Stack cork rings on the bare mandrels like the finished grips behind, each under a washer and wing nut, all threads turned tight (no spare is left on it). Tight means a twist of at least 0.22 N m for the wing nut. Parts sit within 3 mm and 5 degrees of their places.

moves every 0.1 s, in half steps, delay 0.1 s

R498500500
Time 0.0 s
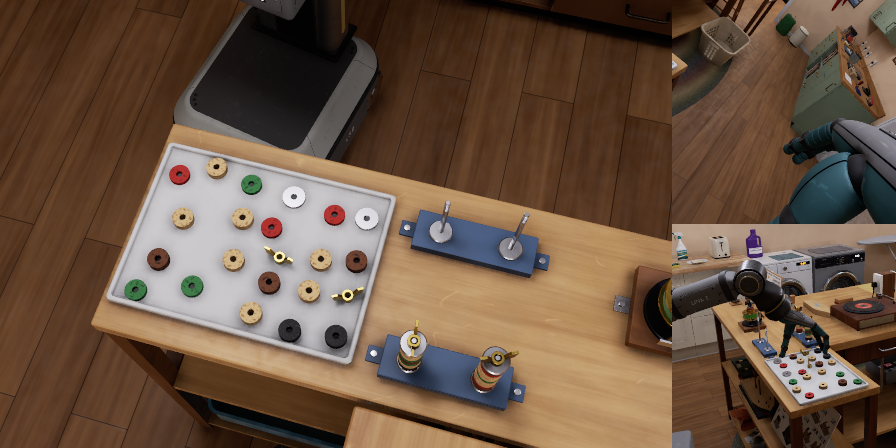C566 R378696442500600500455500411081t513490603i518589604m503590605e435679520

B500503500
B502511500
B503523500
B505534500
B506544500
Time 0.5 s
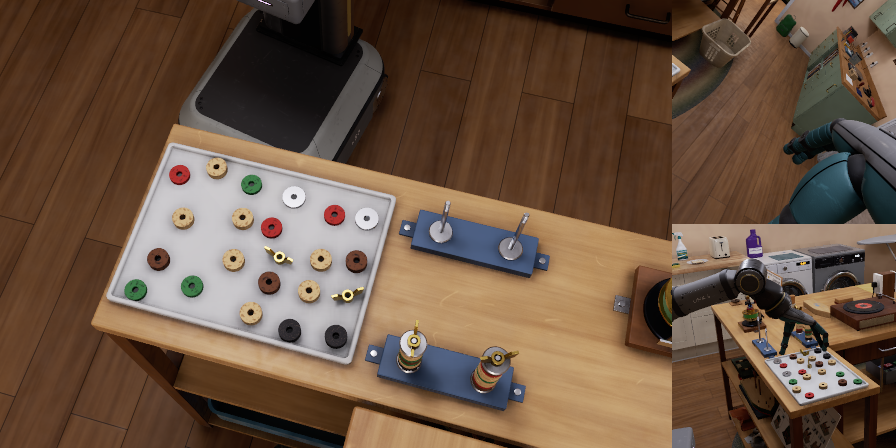C566 R385696437500600500455500411081t513490603i518589604m503590605e443679515

B508552500
B509559500
B509564501
B509566501
B509566500
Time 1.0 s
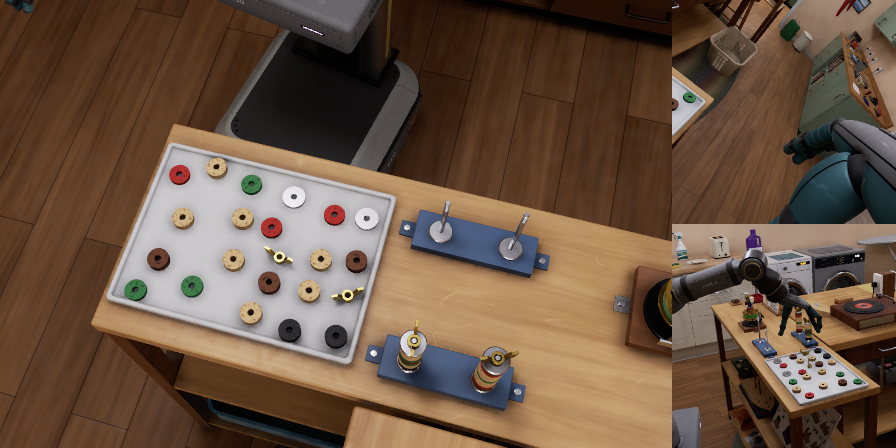C566 R412696418500600500455500411081t513490603i518589604m503590605e469679497

B509565500
B509561500
B508555500
B507548500
B505539500
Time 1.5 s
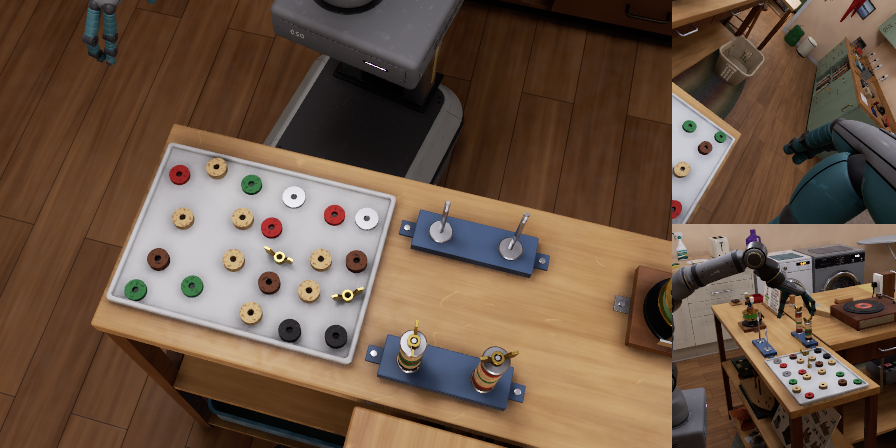C566 R440696399500600500455500411081t513490603i518589604m503590605e495679479

B504528500
B502517500
hold
hold
hold
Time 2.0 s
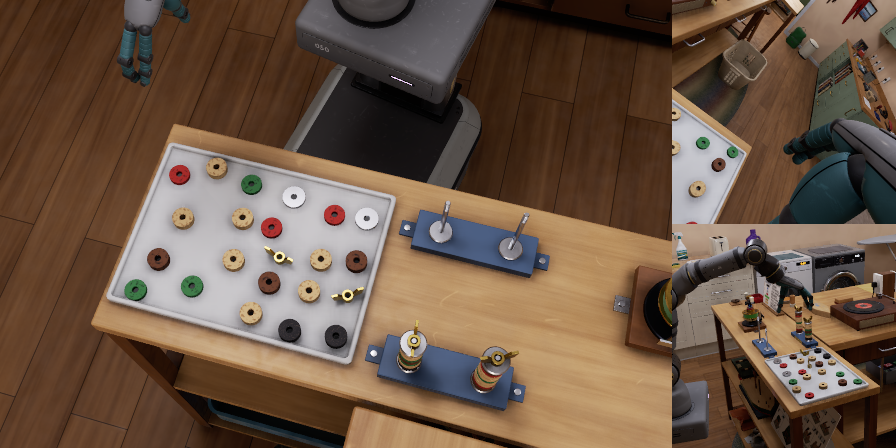C566 R444696396500600500455500411081t513490603i518589604m503590605e502679474

hold
hold
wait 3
Ri499500500m500492500
Ri497500500m500471494
Ri496500500m501453476
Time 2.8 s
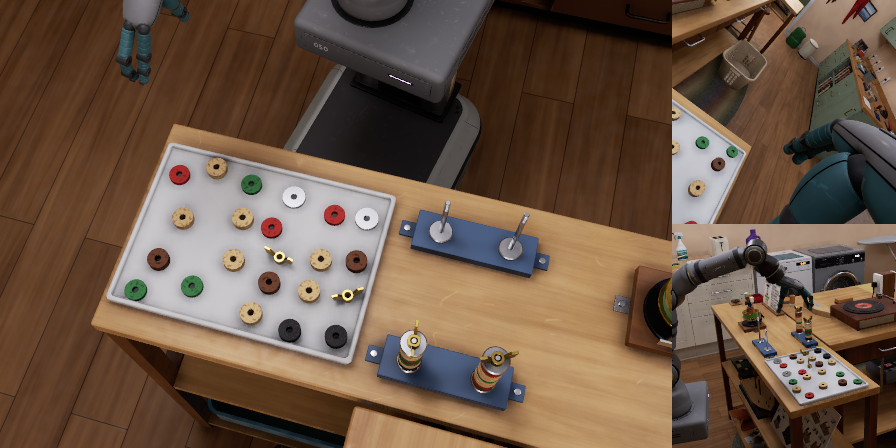C566 R444696396500600500455500411081t513490603i517589604m503585605e502679475

Ri496500500m502457464
Rm502475466
hold
hold
Rm500499495
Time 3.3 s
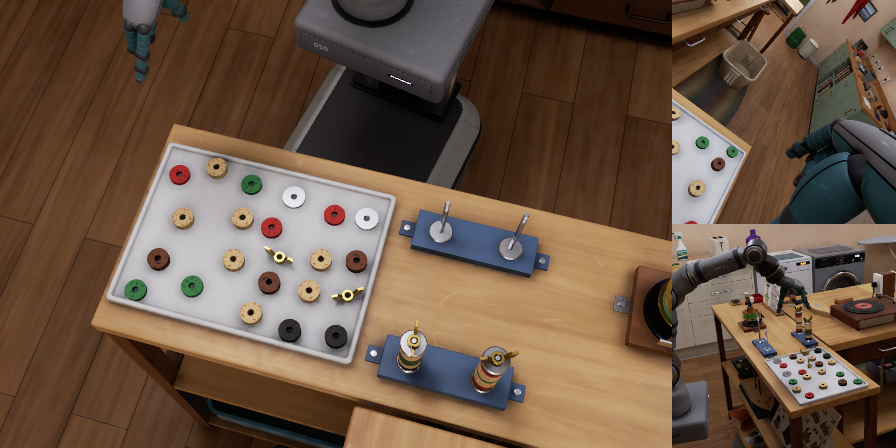C566 R444696396500600500455500411060t513490603i513588604m505537566e502679475

hold
R502502498502500500500
R510510499506498499500
R521518496510496497500
R530528497517494496500
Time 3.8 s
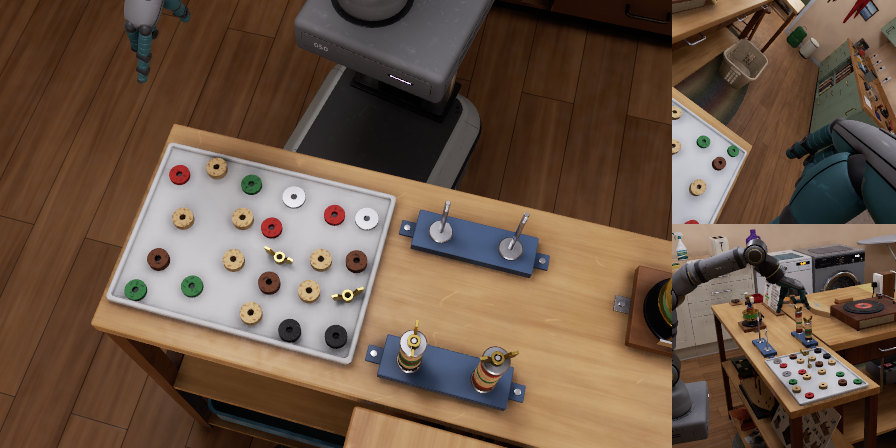C566 R445697396500600502456502410060t513489603i513588604m505536563e502679474

R543536497523492495500
R552542500529490495500e498500498
R560546503533488496500e498500498
R564548507536490498500e498502498
R568554508540492501500e499502492
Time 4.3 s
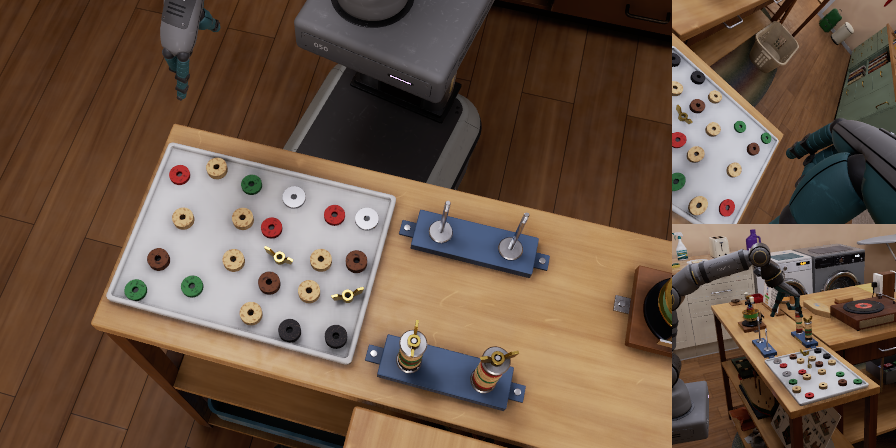C566 R456706396502598522463521410060t513489603i513588604m505536563e502679474

R560562507542500505500e493504487
R546574501541510509500e484508480
R529592493535524514500e471512471
R510608479526538519500e456520465
R498620466511546523500e440526461
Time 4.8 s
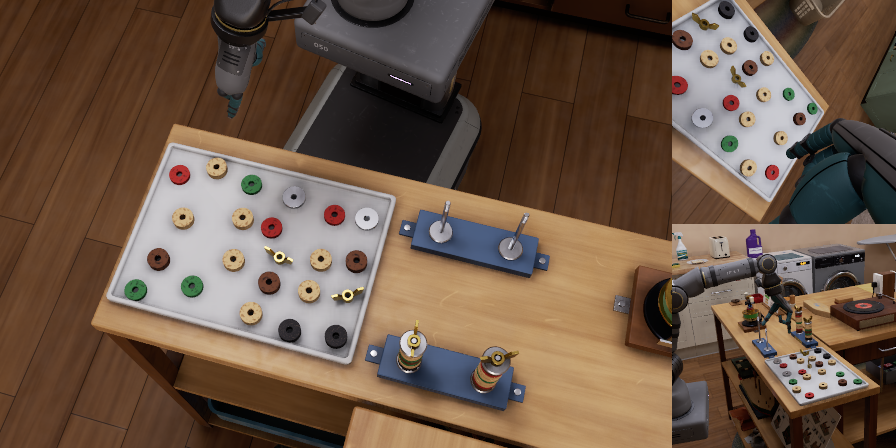C566 R467723398500586550454545423060t513489603i513588604m505536563e497681469

R491618455495550526500e430532464
R492604445477548524500e427536473
R499582439462544520500e425538483
R506556434448540514500e426540494
R510530433441536507500e429538502
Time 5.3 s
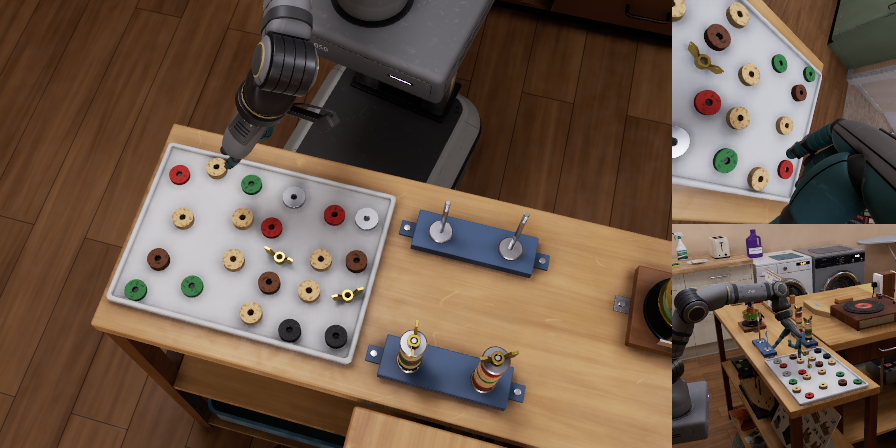C566 R467747386503591540423528443060t513489603i513588604m505536563e481690463

R512504433436534501500e435538509
R513484437434532494500e442536514
R510468445435528491500e450534518
R507456455441524489500e456530519
R504454464449520488500e464526518
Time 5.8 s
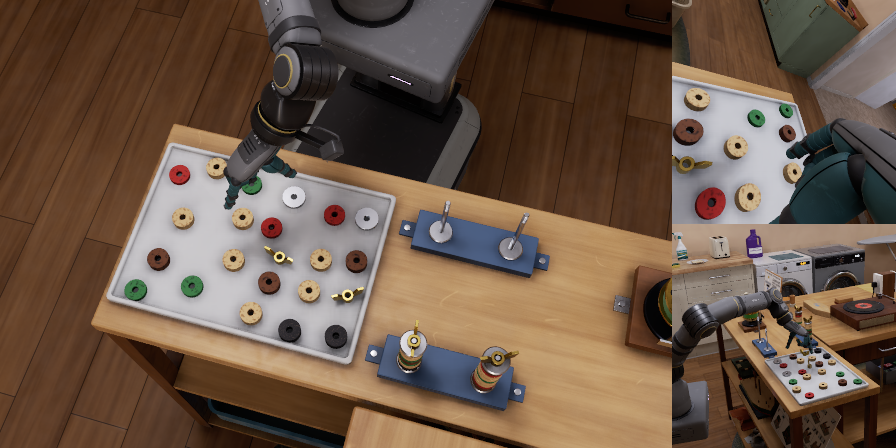C566 R470745369509599487409503458060t513489603i513588604m505536563e468698465

R501458474459516489500e472520515
R500470484471512491500e483514512
R499482492e489508507
R500492496
R500498500498500500500
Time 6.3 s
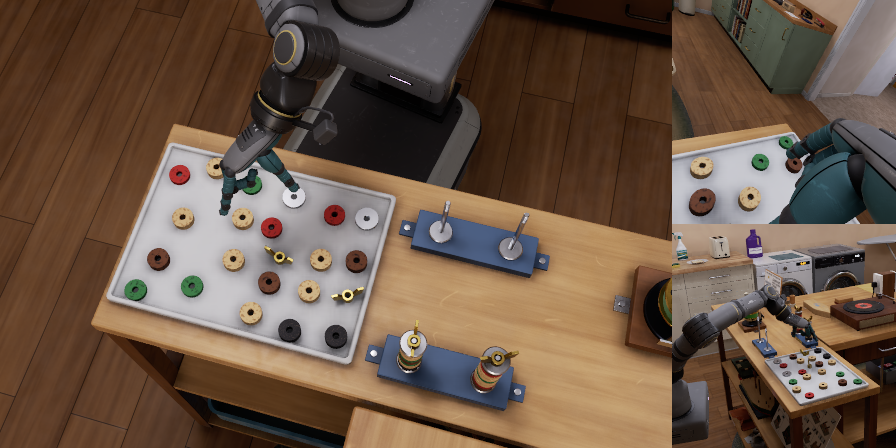C566 R470738365513593466406500466060t513489603i513588604m505536563e464701467

hold
hold
hold
R499504492t500505501i500495501
R500510484t500510501i500489501
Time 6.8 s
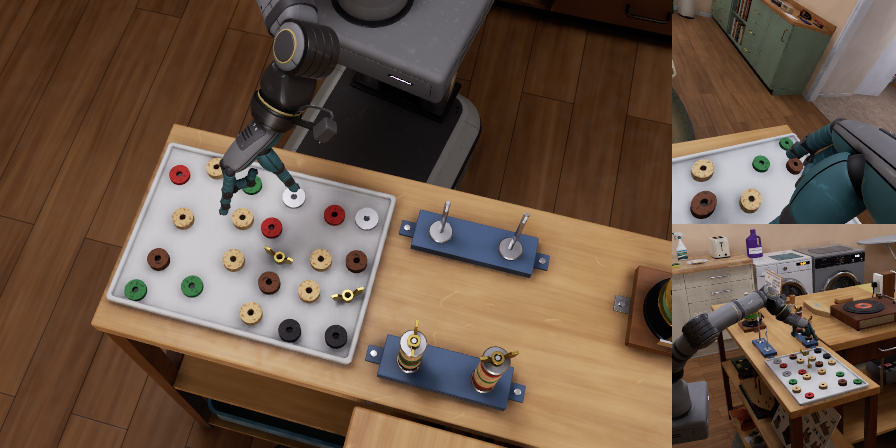C566 R470738365513593465406500466060t513490603i513587604m505536563e464701467

R501518478500502500500t500512501i500488501
R501524478t500513500i500491499
R501530476500502500500t500512500i500492499
R501536476500504500500t500512500i500490500
R501540474t500506500i500495500
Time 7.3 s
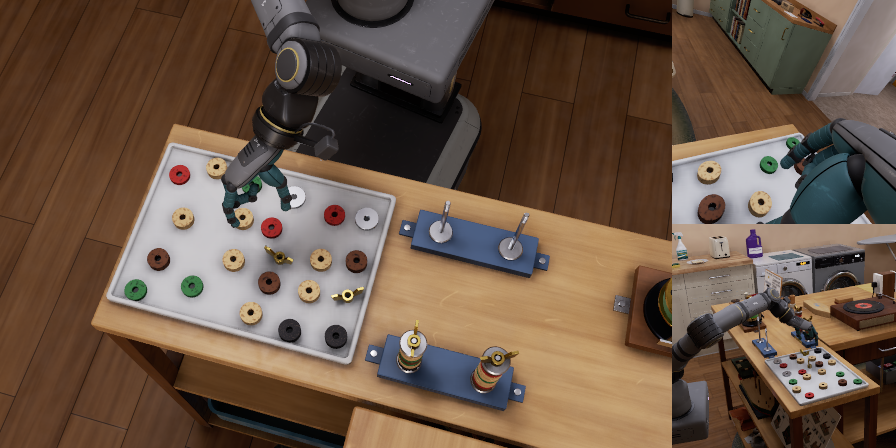C566 R470743360512593465406500467034t513507604i513571605m505536563e465703462

R501544476500506500500t501516498i501484498m500500498
R501548476t500502500i500498500m500501500e502522468
R501550476500506500500t500507499i500491499m500500499e500526468
R501550476500506500500t499496501i499505501m500500501
R501548478500506500500
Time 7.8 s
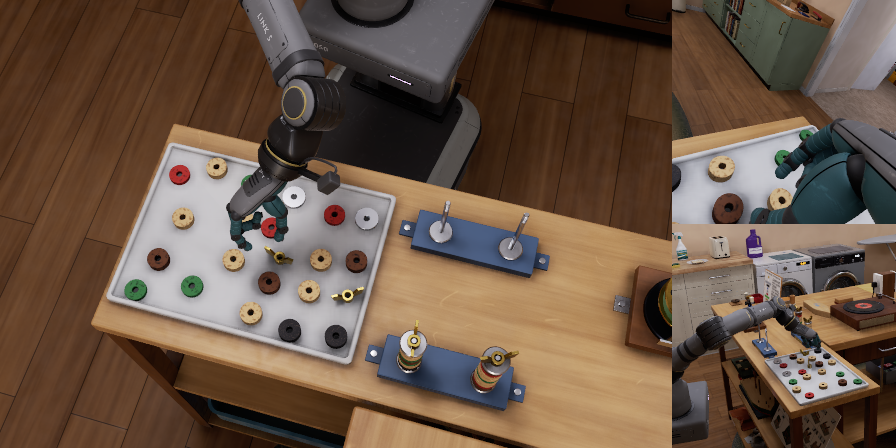C566 R471755354511593465404500471018t513518604i513560605m505536562e465707455

R500546480
R500542480500504500500i500502500
R502538482500504500500
R500532484
R499528488
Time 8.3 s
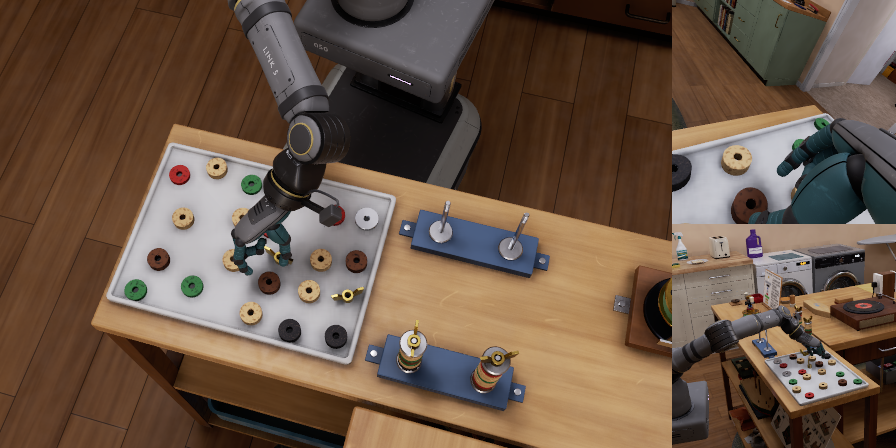C566 R471764350510593465403500474024t512514605i513565606m505536562e467712449

R501520492
R498512496
hold
hold
hold
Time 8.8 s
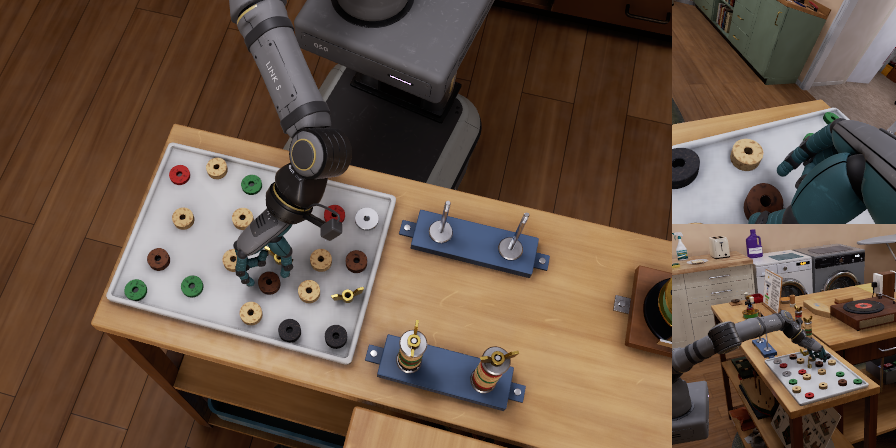C566 R471767348509593465403500475024t512514605i513565606m505536562e467713448

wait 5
R500512502t500503500i500498500
R500524502498500502500t500507499i500494499m500500499e494512497
R500526502t500504500i500498500m500501500
R498518500i500499500m500501500
R498510500t500504499i500496499m500500499
R500504500t500505499i500494499m500500497
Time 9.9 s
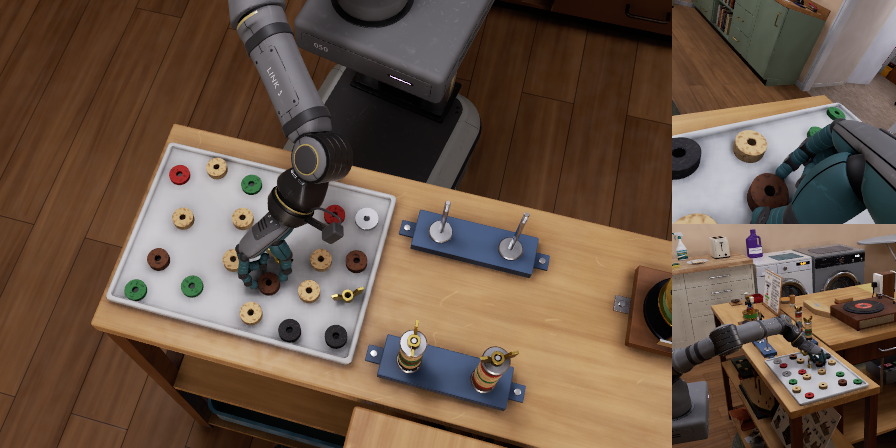C566 R471771348509593464403499475018t512518605i513562605m505537562e466715447

hold
Rm500500497
Rm500500497
hold
R502490500t501504499
R510478503t501505499
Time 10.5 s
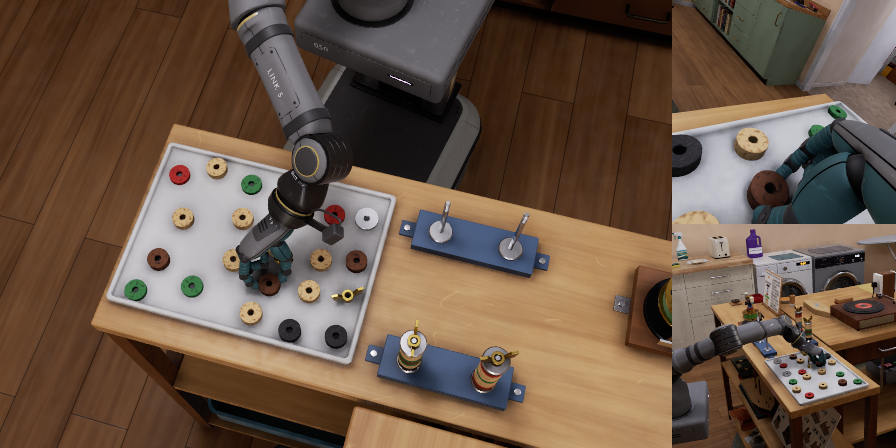C566 R471772348509593464403499475016t512520604i513560605m505537557e466715447

R528460505500496500500m500500499
R549444508500490500500i501495499
R575434511500480500500t500504499e511472511
R597430515500470498500e513470512
R611432517500464498500e513472512
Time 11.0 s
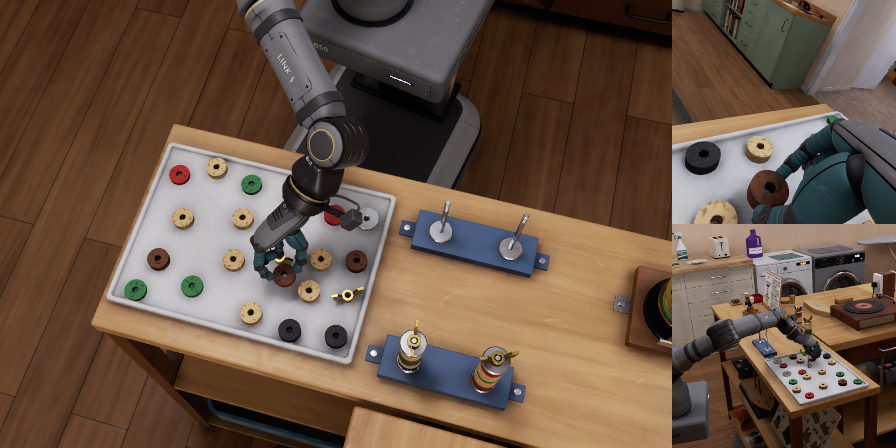C566 R484760350513593465407499464016t513520604i513559605m505537556e469709449

R617436517500462500500e517474506
R619440518500462500500e520478500
R619444518500462500500e523482497
R621448518500462500500e525486491
R623452516500462498500e528488485
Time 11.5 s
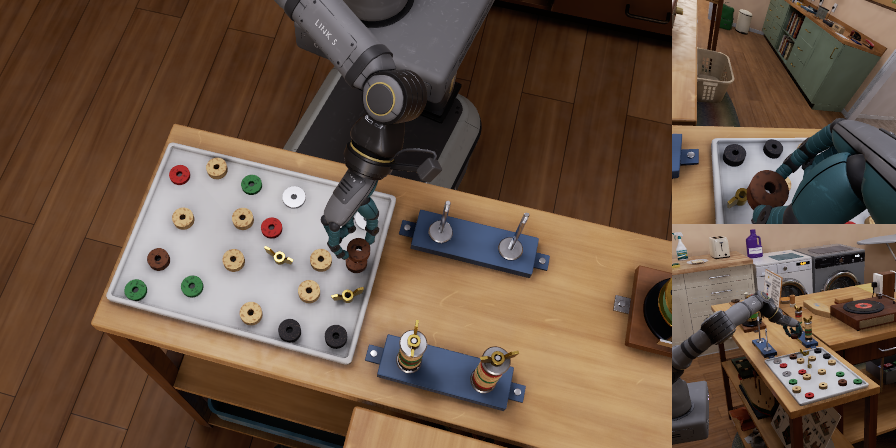C566 R509747354521593469419499441016t513520604i513559605m505537556e473704449

R625454516500462498500e530492481
R625456516500462498500e535494478
R627460519500462500500e539496474
R625466518500462500500e544498471
R617474515500468500500e544500471
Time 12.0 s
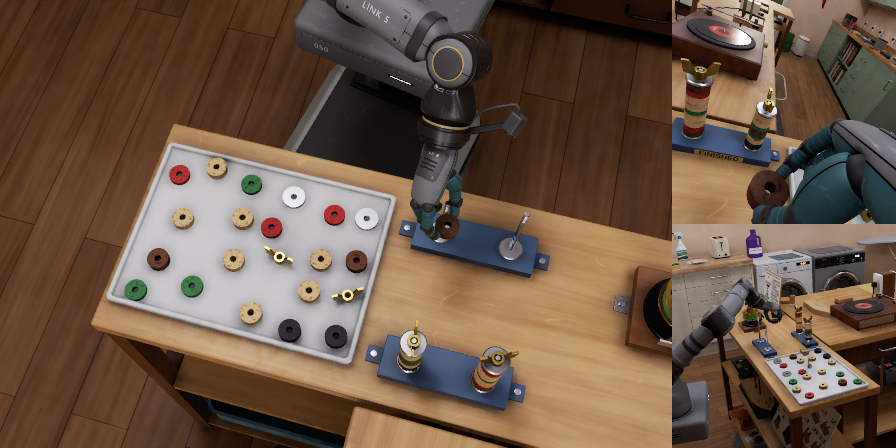C566 R538738357529593477440499420016t513520604i513559605m505537556e482702444

R601484514500474498500
R577494511
R555500508500492498500
R530502505
hold
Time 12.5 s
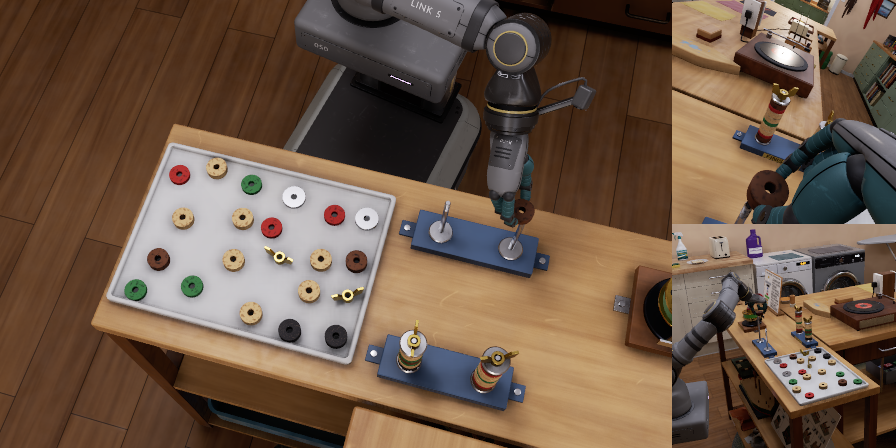C566 R558735360533593482453500412016t513520604i513559605m505537556e490702440

hold
R498498500
hold
R498500502
R498504504
R498510504
R498516502
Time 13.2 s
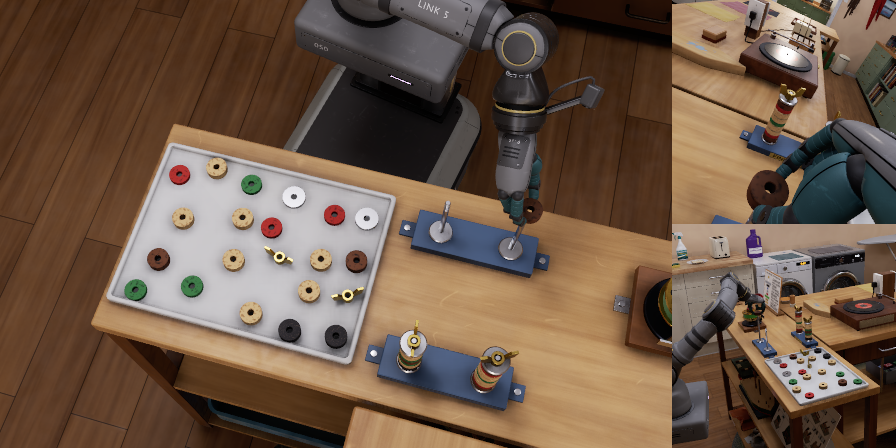C566 R558736361533593482453500412016t513520604i513559605m505537556e490702440

R496526502
R498544502
R498562500e491518491
R498584500e490524485
R498598500e490528483
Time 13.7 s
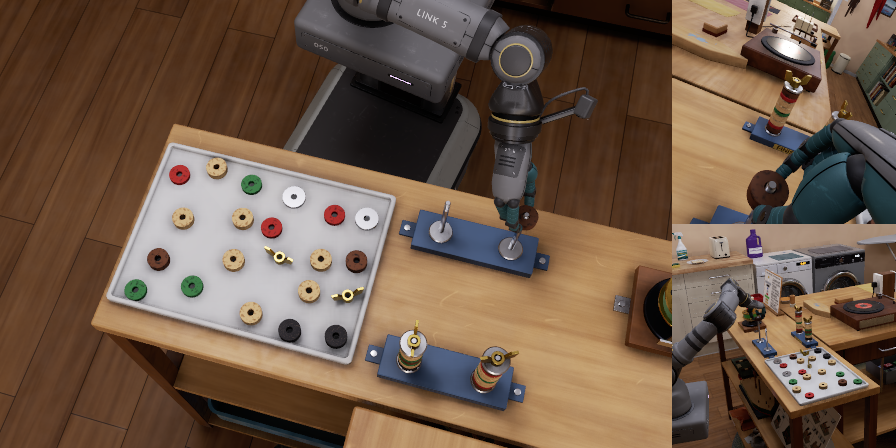C566 R558745361533593482453500412016t513520604i513559605m505537556e488705438

R498600502e494528483
R498592502t500504500i500497500e498526484
R498568502t500501500i500499500e500520486
R498544502t500499500i500501500e501514490
R498522502t500498500i500501500
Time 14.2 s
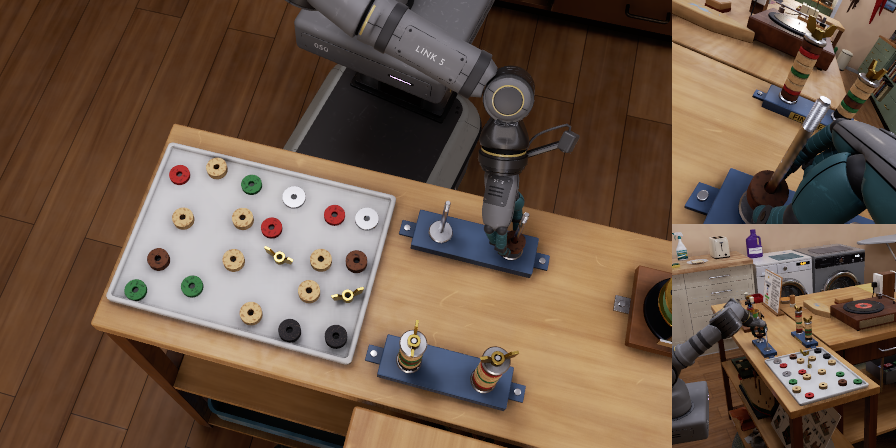C566 R558765361533593482453500412016t513519604i513560605m505537556e487710435

Rt500498500i500502500
R498500500t500497500i500503500
Rt500496500i500503500
Rt500496500i500503500m500500503
R498494500m500500505
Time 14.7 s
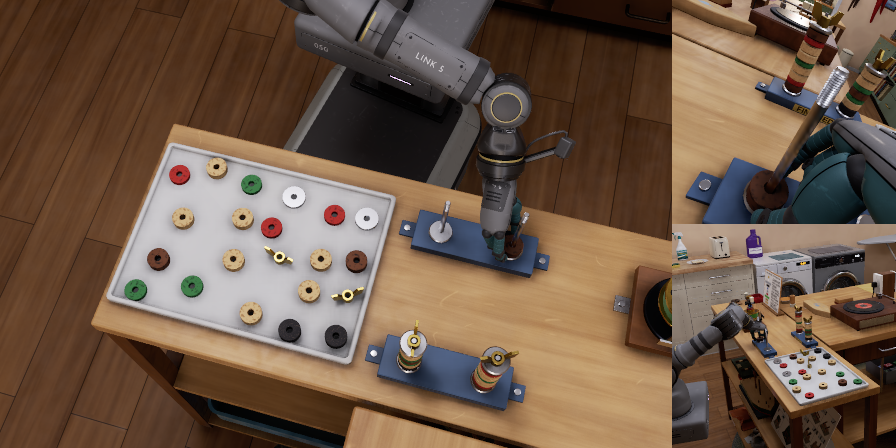C566 R558767361533593482453500412023t512515604i513564605m505537556e487711435

R498478500
R496458502500502500500i500501500m500500504
R490434503500504500500
R479416506500508500500i500500501e493472523
R454406511500512500500e478468534
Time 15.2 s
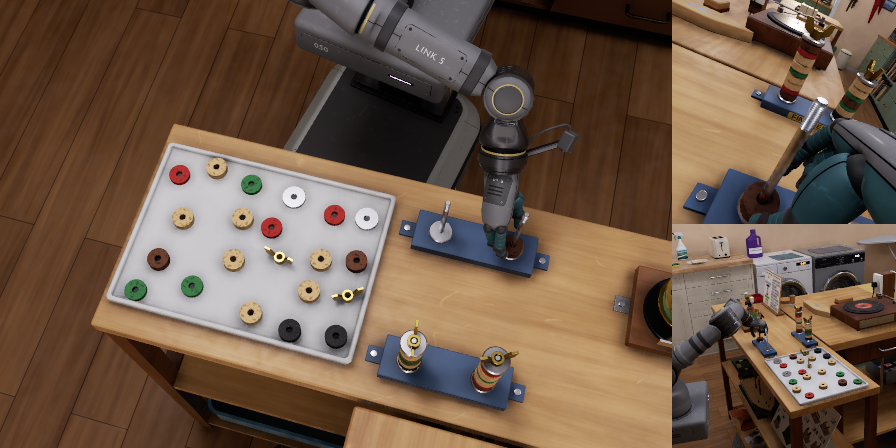C566 R557759361533593482452500412025t512514604i513565605m505537562e487707438

R428410516500514500500i500499500e463468546
R401436523500516500500e445474558
R382468527500516502500e434484565
R374502530500518502500e430496566
R374526530502518500500e430504566
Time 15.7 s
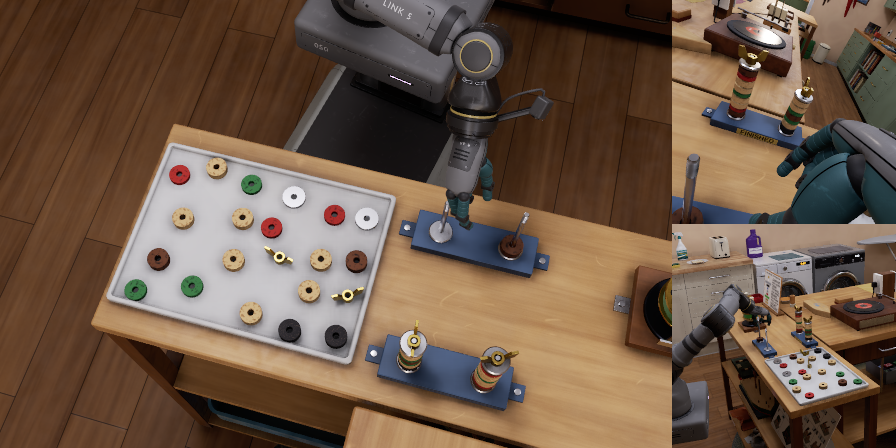C566 R538745365530593478442499419024t512514604i513564605m505537562e475702450

R378544528502518500500e434510563
R380554527502516500500e441514562
R384562527500516500500e447518560
R388566525500516500500e455520557
R401564523500514500500e464520548
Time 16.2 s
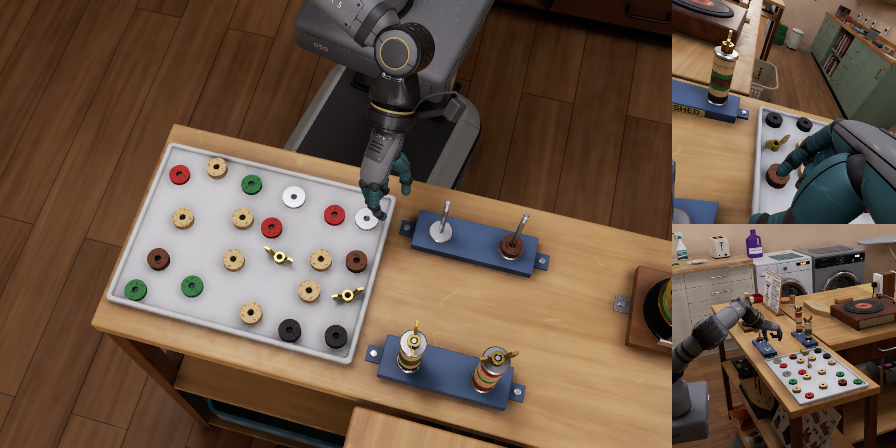C566 R511756372527593474432500427024t512514604i513564605m505537562e461705465

R413560520502512502500e471520539
R436548515
R455534509500504500500
R475520505
hold
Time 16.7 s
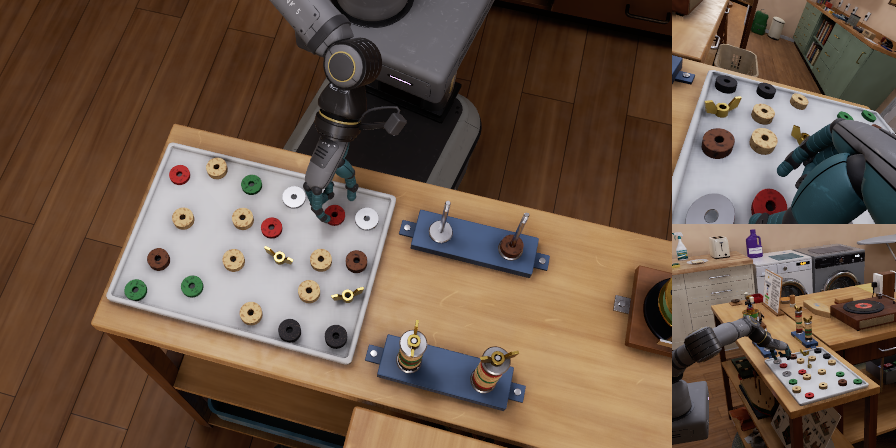C566 R495767375525593473427500432024t512514604i513564605m505537562e457709471

hold
hold
R498512500t500503500i500497500
R498526500502500500500i500498500
R500528500t501506500i501495500m500500498
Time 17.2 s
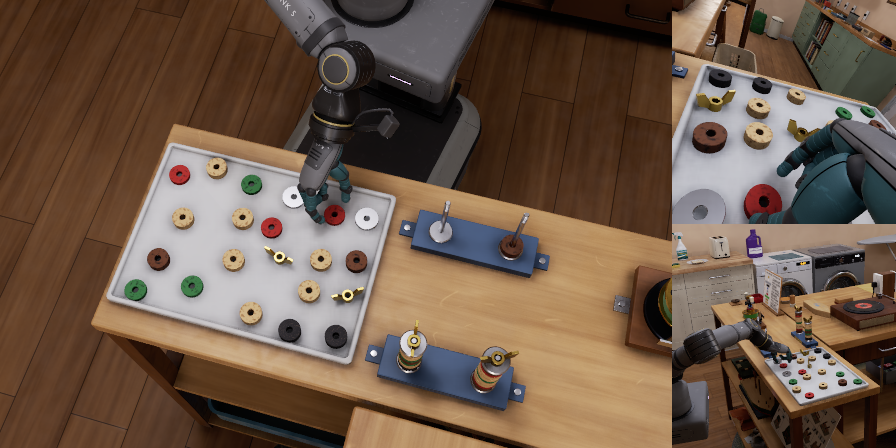C566 R494770375525593473427500432022t512515604i513563605m505537562e456709471

R500520500t500504500i500496500m500500501
Rt500501500i500498500m500500501
Rt500505499i500495499m500500499
Rm500500497
Ri500495499
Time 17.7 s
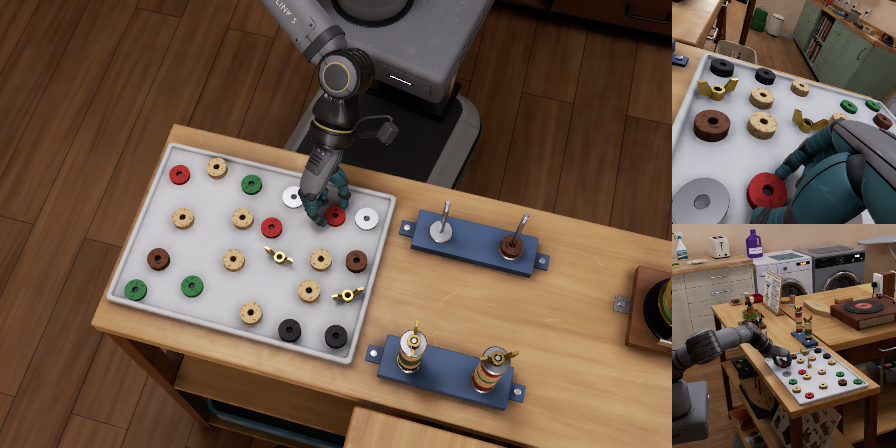C566 R494772375525593473427500432016t513519604i513559605m505537561e456710470

Rt500503500i500497500m500500497
hold
Rm500500498
R500498500t500504499i501496499
R504492500
R510480497
R523460495500498500500
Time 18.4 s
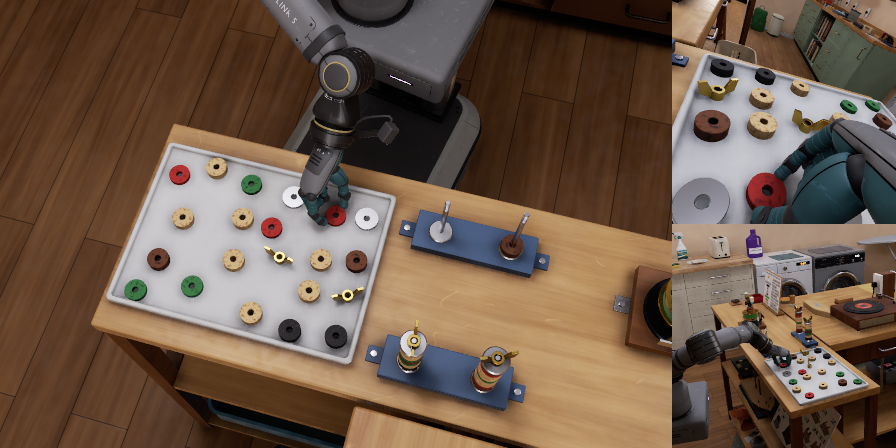C566 R494771376525593474427500432016t513519604i513558605m505537557e457709470

R537440490500494500500
R558422486500490500500e518482480
R572414482500486500500e524482470
R585412480500484500500e528482463
R591416478500482500500
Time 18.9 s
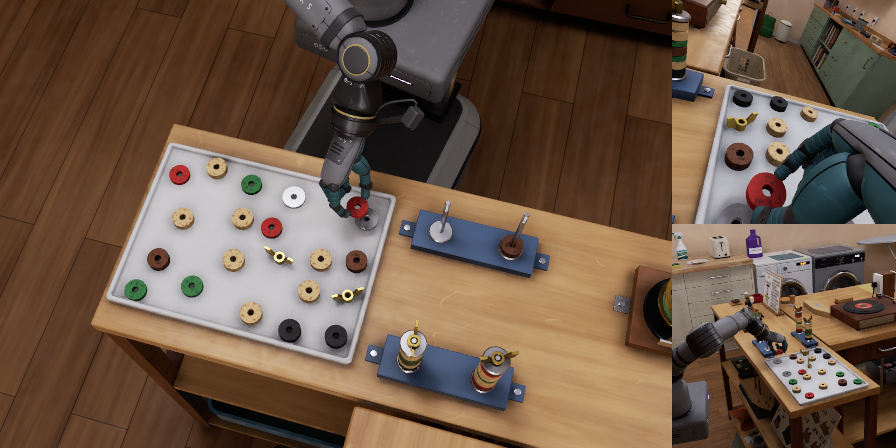C566 R506756373526593475431500427016t513519604i513558605m505537557e461705465

R597420477500480500500
R601426475500480500500
R606434474498482500500e555484446
R610444474498482500500t500506499i500496499e559490442
R614456473498482498500i500495499m500500499e565494441
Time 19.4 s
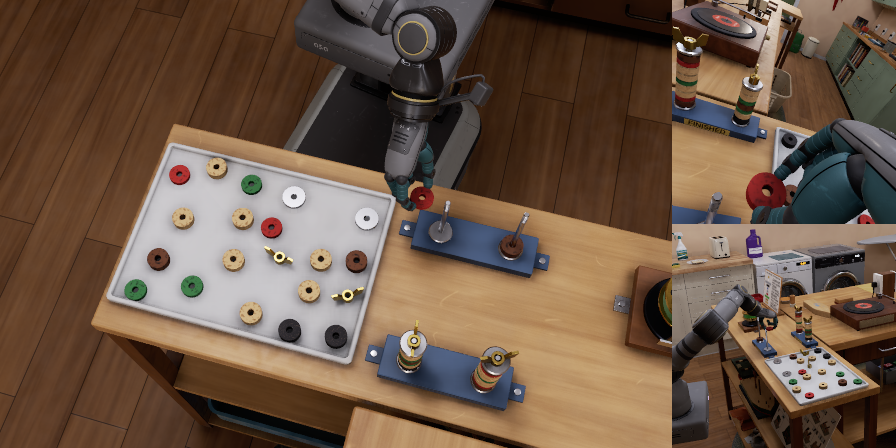C566 R529740367529593479443500418016t513519604i513558605m505537557e473701453

R616468473500482498500e571496442
R610482474500484498500e571502446
R595496479500488500500e564506453
R572506484
R550508488
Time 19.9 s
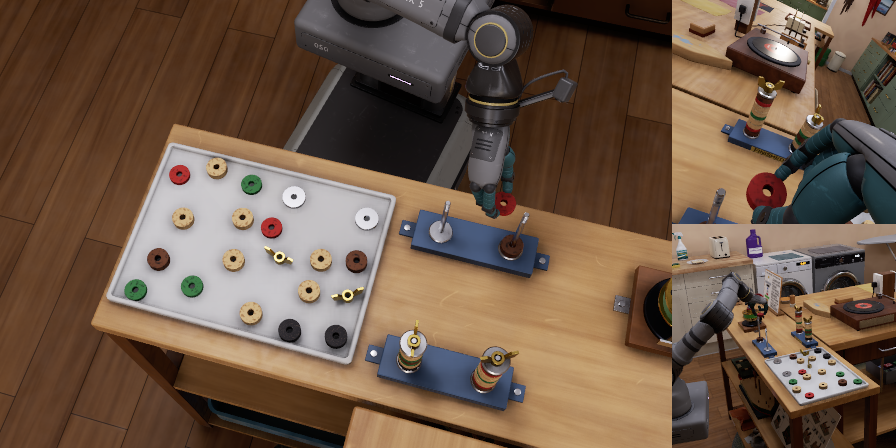C566 R553735362532593484453500412016t513519604i513558605m505537556e488701442

R527506493t500505500i500496500
Rt500504500
hold
hold
Rm500500501
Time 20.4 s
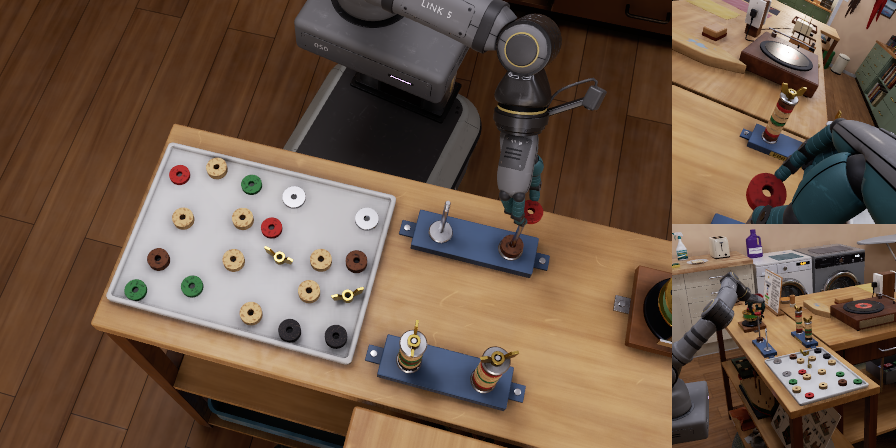C566 R558736360532593483453500412016t513519605i512559606m505537556e491701440

Rt500503499i501497499
Rm500500502
R496502502t500502500i500498500m500500502
R494506503500500498500t500504500i500497500m500500502
R494512503i500496499m500500501
R496518504t500506499i500494499m500500499
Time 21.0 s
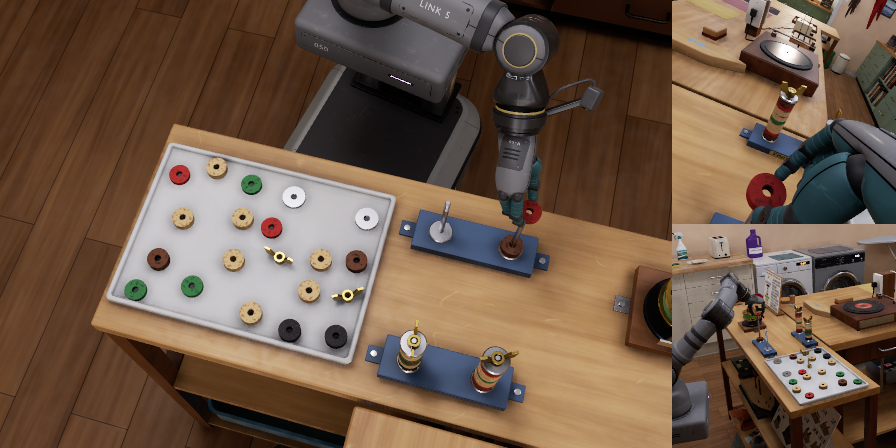C566 R558737361533593483453500412016t512519605i513559606m505536559e490702440

R498532502t500505499
R498548500t500504499i500496499
R498566500m500500501e489520489
R498582500t500503499i501497499e487524486
R498588502m500500502e490526485
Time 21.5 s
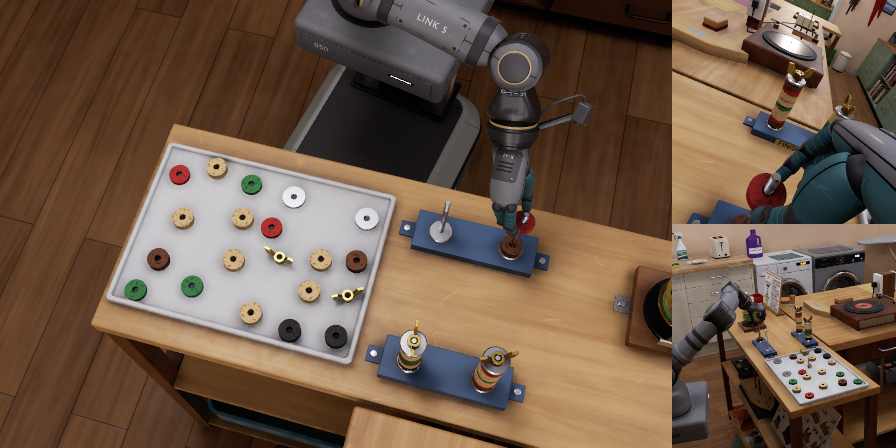C566 R558749361533593483453501412016t512519605i512558605m505536558e488704439

R498586502t500503500i501497500
R498570502t500502500i500498500
R498550500t500500501i499500500m500500499
R498528500t500499500i499501500
Rt500498500i500502500
